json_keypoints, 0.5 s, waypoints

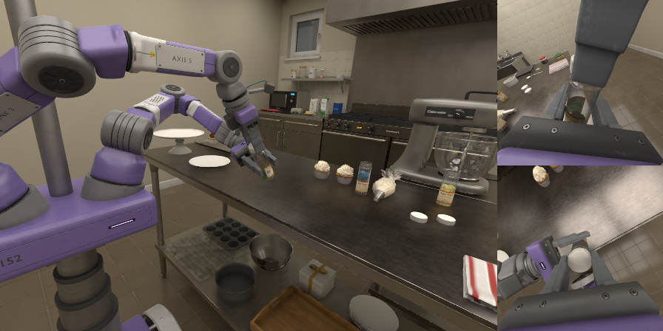R 306 413 213, 2 50 -87, 93 -32 -16, 41. L 324 445 147, 95 -12 -28, -25 -84 -48, 44. Camera 766 -74 361, -67 68 -30, 70 71 3
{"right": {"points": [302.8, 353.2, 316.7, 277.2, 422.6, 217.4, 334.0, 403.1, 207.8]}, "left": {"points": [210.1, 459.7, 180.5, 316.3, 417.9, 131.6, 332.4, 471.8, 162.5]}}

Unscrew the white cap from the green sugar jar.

{"right": {"points": [302.8, 353.3, 316.4, 270.8, 425.6, 218.4, 341.5, 400.5, 206.3]}, "left": {"points": [209.6, 460.6, 180.6, 316.8, 422.3, 133.9, 330.7, 467.9, 160.0]}}
